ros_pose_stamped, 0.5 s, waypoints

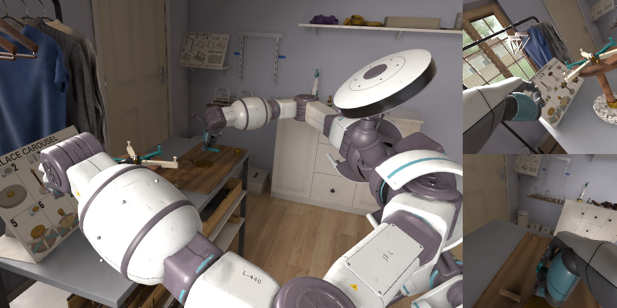R 657 -668 871, 33 -12 -94, -34 -94 0, 0, tips 24 43 132, 27 72 135, 8 55 80. L 912 201 1064, 24 -23 -94, -66 67 -33, 0, tips 45 -96 117, 40 -136 150, 7 -49 81. Base. Camera 538 864 1469, 0 -93 -37, -100 -1 4
right_pose: {position: {x: 0.6569, y: -0.6682, z: 0.8713}, orientation: {x: 0.969, y: -0.172, z: 0.175, w: 0.030}}
right_gripper: {position: 0.0002}
right_thumb: {thumb_x: 0.0237, thumb_y: 0.0428, thumb_z: 0.1325}
right_index: {index_x: 0.0269, index_y: 0.0719, index_z: 0.1353}
right_middle: {middle_x: 0.0084, middle_y: 0.0548, middle_z: 0.0795}
left_pose: {position: {x: 0.9117, y: 0.2010, z: 1.0644}, orientation: {x: -0.374, y: 0.912, z: -0.156, w: 0.067}}
left_gripper: {position: 0.0000}
left_thumb: {thumb_x: 0.0447, thumb_y: -0.0962, thumb_z: 0.1171}
left_index: {index_x: 0.0403, index_y: -0.1362, index_z: 0.1496}
left_middle: {middle_x: 0.0074, middle_y: -0.0495, middle_z: 0.0807}
base: {forward: 0.0000, left: 0.0000, turn_left: 0.000}

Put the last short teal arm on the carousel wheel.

right_pose: {position: {x: 0.6757, y: -0.5580, z: 0.9213}, orientation: {x: 0.982, y: 0.012, z: 0.188, w: -0.002}}
right_gripper: {position: 0.0000}
right_thumb: {thumb_x: 0.0259, thumb_y: 0.0551, thumb_z: 0.1270}
right_index: {index_x: 0.0295, index_y: 0.0593, index_z: 0.1285}
right_middle: {middle_x: 0.0084, middle_y: 0.0555, middle_z: 0.0787}
left_pose: {position: {x: 0.9121, y: 0.2020, z: 1.0632}, orientation: {x: -0.377, y: 0.912, z: -0.151, w: 0.065}}
left_thumb: {thumb_x: 0.0446, thumb_y: -0.0959, thumb_z: 0.1169}
left_index: {index_x: 0.0402, index_y: -0.1364, index_z: 0.1495}
left_middle: {middle_x: 0.0074, middle_y: -0.0495, middle_z: 0.0806}
base: {forward: 0.0001, left: 0.0000, turn_left: 0.000}
